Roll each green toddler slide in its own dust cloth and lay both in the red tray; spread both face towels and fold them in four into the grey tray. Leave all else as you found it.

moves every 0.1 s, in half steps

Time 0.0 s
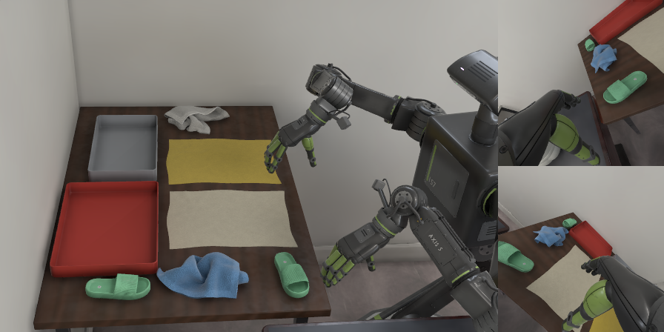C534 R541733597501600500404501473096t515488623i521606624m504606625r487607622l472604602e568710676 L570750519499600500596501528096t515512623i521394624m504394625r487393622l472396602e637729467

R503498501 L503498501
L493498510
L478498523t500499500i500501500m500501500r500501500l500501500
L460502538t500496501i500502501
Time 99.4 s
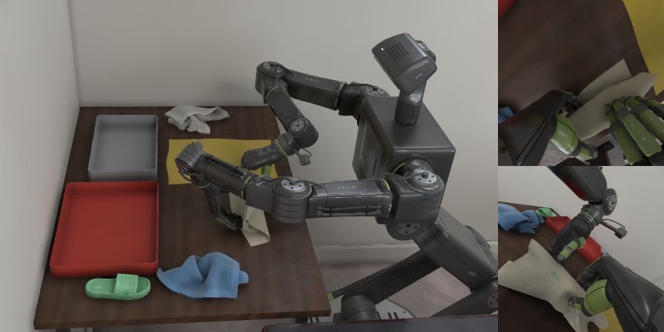C534 R514765614475597495406474480018t518522626i521557627m504554627r487550623l472549609e530719695 L511766596593536510535407503084t515503624i521403625m504404625r487403622l473403606e537722546

L481488493498500519500e503478492
L485486491497500521500t500502500m500498500r500498500e502474486
L488482488497500523500l499498499e506472475
L490478483496500526500i500499500m500499500r500499500e509470467
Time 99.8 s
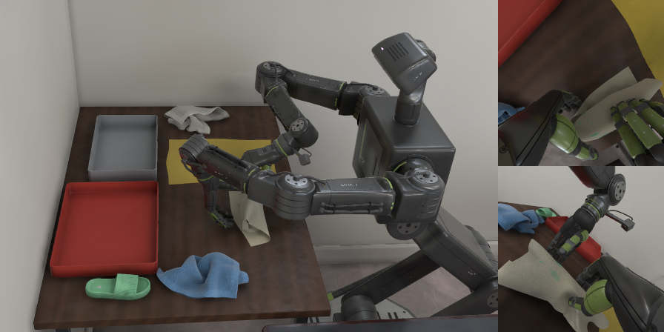C534 R514765614475597495406474480018t518522626i521557627m504554627r487550623l472549609e530719695 L507763594586551509550414505089t515506624i521401625m504402625r487401622l473403606e538717543

L492474477497500528500m500499500e512470459
L495472476497500528500t500501500m500498500r500499500l500497499e517468455
L500474476497500528500m500499500
R502498499 L503476477497500528500i500499500m500499500r500498500
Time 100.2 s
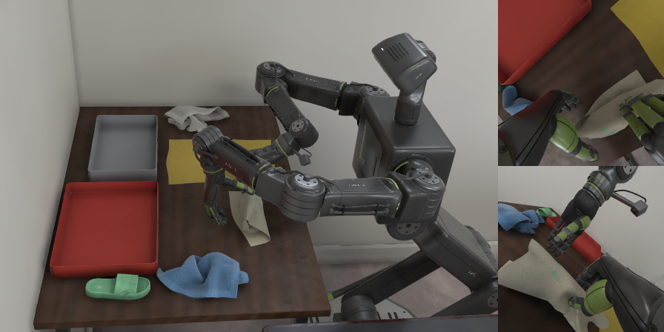C534 R514765614475597495406474480018t518522626i521557627m504554627r487550623l472549609e530719695 L506759589573568508568427507091t515507624i521400625m504400625r487400622l472400605e541710533

L505476478497500528500
L508476479497500528500t500501500i500499500m500498500l500499499
L510476478497500528500m500499500
L512478477497500528500t500501500i499499500m500498500r500499500l500498499
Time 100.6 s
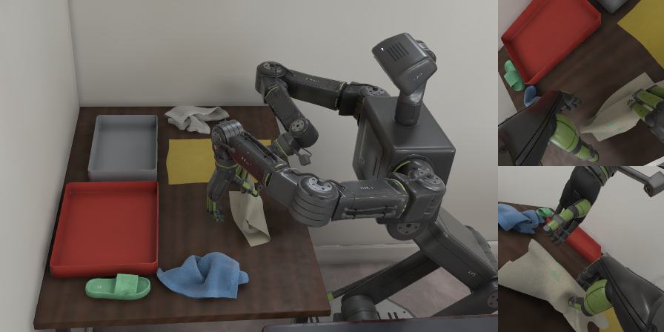C534 R514765614475597495406474480018t518522626i521557627m504554627r487550623l472549609e530719695 L506755584557582506582443509094t514508624i521399625m504399625r487399622l472399604e546705523

L512478477497500528500m500499500l500501501
L512478477497500528500t501501500i500499500m500499500r500498500l500501501
L514478478497498528500l500499500
L516480477496498526500t500501500i500499500m500499500
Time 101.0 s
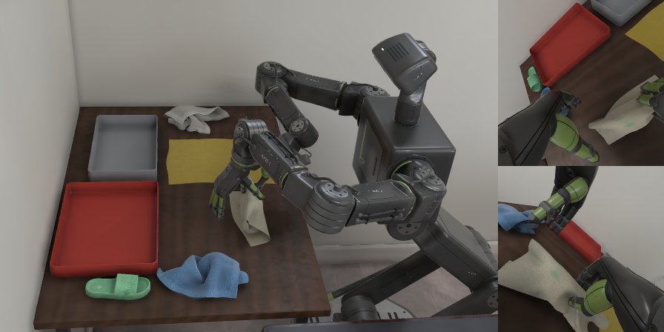C534 R514765613475597495406474480018t518522626i521557627m504554627r487550623l472549609e530719695 L508751579538592505592462510096t515509624i521397625m504398625r487397622l472399604e553702514

L518480476496500526500
L520480476497500528500t500501500i500499500m500498500r500499500l500498499
L522480477497500528500t500501500e538486463
L525482478496500526500
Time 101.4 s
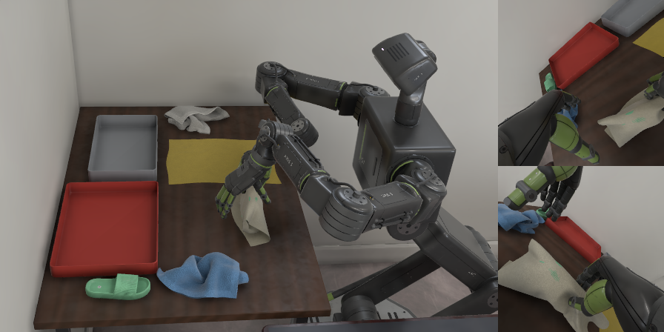C534 R514765613475597495406474480018t518522626i521557627m504554627r487550623l472549609e530719695 L511747574520598503597480511096t515509624i521396625m504396625r487396622l472398604e561699506

L520486482497500521500
L517488488498500514500
L508492494499500507500
L504496498
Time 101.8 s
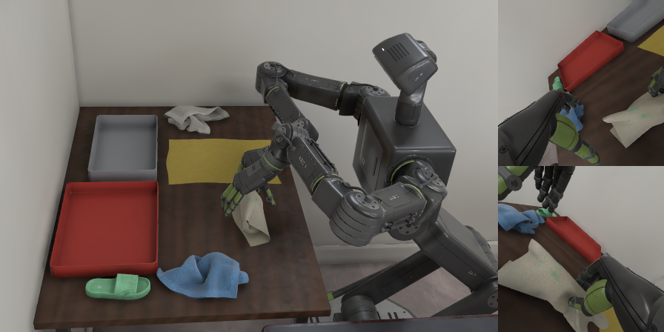C534 R514765613475597495406474480018t518522626i521557627m504554627r487550623l472549609e530719695 L514745571508600501599492511096t515510624i521396625m504396625r487396622l472397603e565698502

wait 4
L501498502
hold
hold
hold
R500498500500500496500
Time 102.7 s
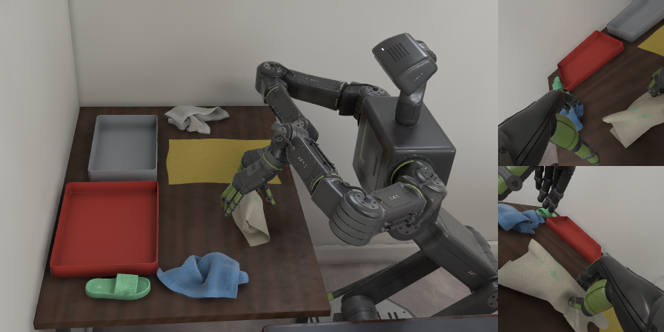C534 R514765613475597495406474480018t518522626i521557627m504554627r487550623l472549609e530719695 L514745571508600501599492511096t515510624i521396625m504396625r487396622l472397603e565698502

R498498501502500490500
R496498500501500484500
R496500500502500479500
R494500501502500479500
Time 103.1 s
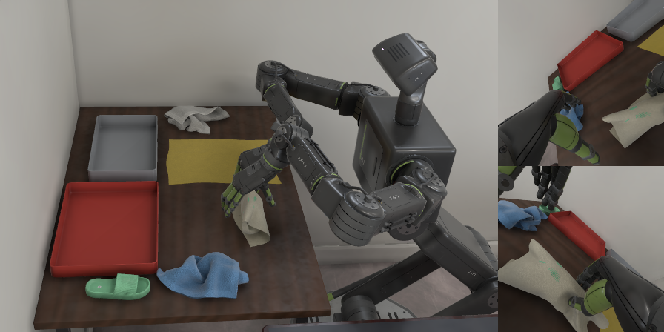C534 R513765613486599496403485479018t518522626i521557627m504554627r487550623l472549609e530718696 L514745571508600501599492511096t515510624i521396625m504396625r487396622l472397603e565698502

R494500501502500479500
R494500501503500477500
R494502501503500477500
R493502499502500479500r500497499
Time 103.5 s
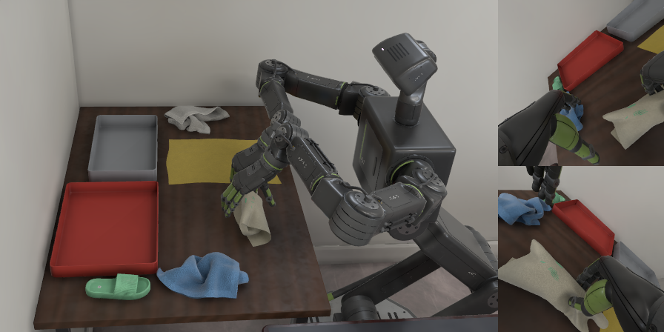C534 R512766613503600498402502479018t518522626i521557627m504554627r487550623l472549609e530718697 L514745571508600501599492511096t515510624i521396625m504396625r487396622l472397603e565698502

R495502498502500479500
R496502500503500479500
R496502500503500479500
R494502501502500479500
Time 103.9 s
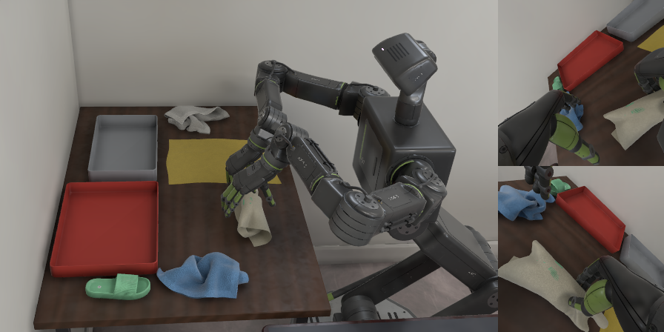C534 R511767613519598500404518479018t518523626i521557627m504554627r487550623l472549609e530718695 L514745571508600501599492511096t515510624i521396625m504396625r487396622l472397603e565698502

R494502501501500478500
R496502500503500477500
R496502500503500479500
R494502501502500479500 L503498501
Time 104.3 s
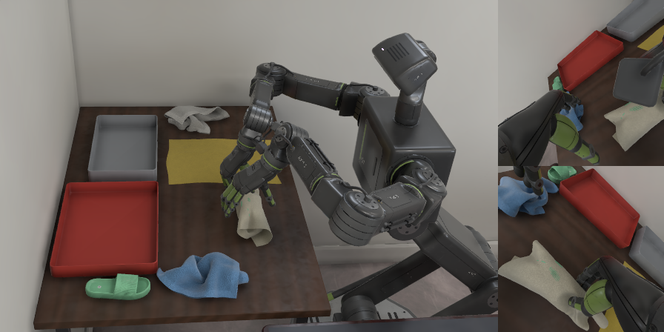C534 R510768613535593501409535480018t518523626i521557627m504554627r487550623l472549609e529719693 L514745571508600501599492511096t515510624i521396625m504396625r487396622l472397603e565698502

R494504501502500479500
R496504500502500479500
R496504500503500479500
R494504501503500479500
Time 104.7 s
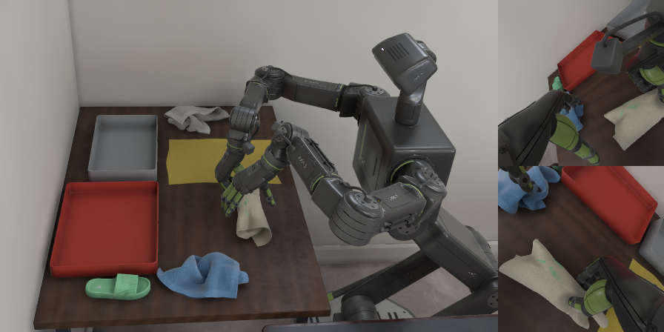C534 R509769613548588502414548480018t518523626i521557627m504554627r487550623l472549609e528720690 L514745571508600501599492511096t515510624i521396625m504396625r487396622l472397603e565698502

R496506500501500478500
R496506500501500478500
R496504500503500479500
R496504500503500479500
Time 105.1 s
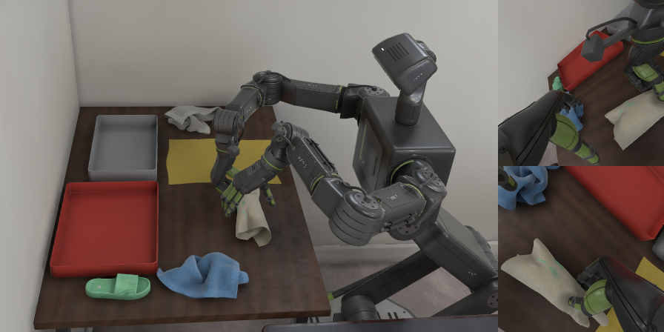C534 R508770613564577504425564482018t518523626i521558627m504554627r487550623l472549609e527722686 L514745571508600501599492511096t515510624i521396625m504396625r487396622l472397603e565698502

R496506500502500479500
R496506500502500479500
R496506500503500479500
R496506502503500479500
